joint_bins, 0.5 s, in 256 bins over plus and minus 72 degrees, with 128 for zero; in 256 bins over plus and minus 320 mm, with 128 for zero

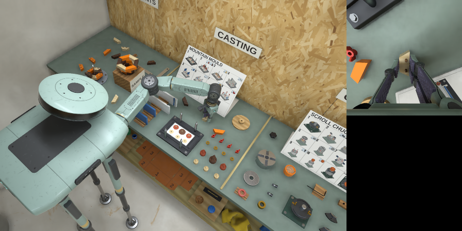R joints -10 102 89 77 78 94 141, 751 -287 25, 0 0 -100, 47 88 0, 23. Torso joints 604. Base. Camera -159 -649 1318, 49 33 -81, 62 -78 5

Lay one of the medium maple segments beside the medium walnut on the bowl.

128 130 126 127 126 130 129 28 128 128 128 128
